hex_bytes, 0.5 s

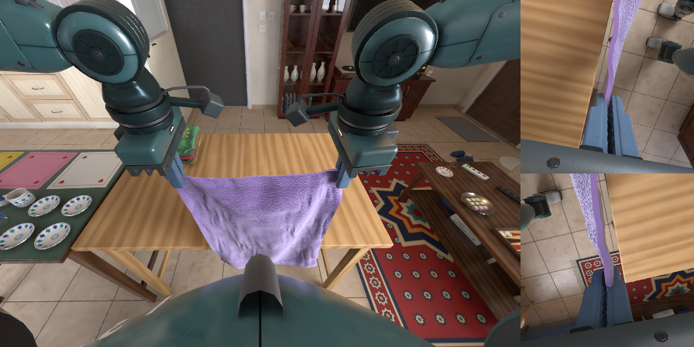R 146 250 235, 10 99 7, -3 -7 100, 3. L -146 249 235, 0 100 7, 2 7 -100, 3. Base. Head 0 45. Camera 1429, 0 71 71, 100 0 0

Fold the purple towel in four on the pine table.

8238AB9328608027F4FF280175492B7B980C803FF9800800800800800
